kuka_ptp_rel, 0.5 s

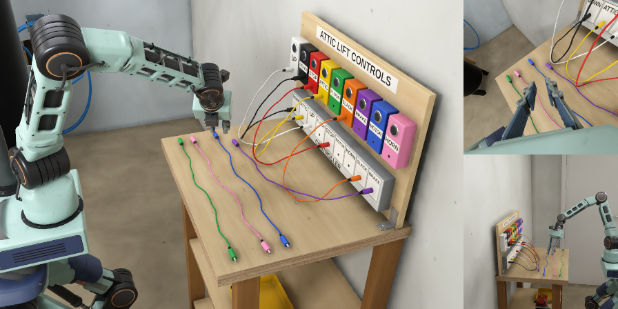R joints 65 26 71 116 14 39 -75, 504 110 125, 26 56 -79, 91 -42 0, 25. Torso joints 268. Base. Camera 159 -1032 823, 27 79 -55, 95 -32 0

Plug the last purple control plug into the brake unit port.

PTP_REL {A1 -21.67, A2 13.05, A3 -10.45, A4 -6.88, A5 -9.94, A6 -1.49, A7 -1.61}
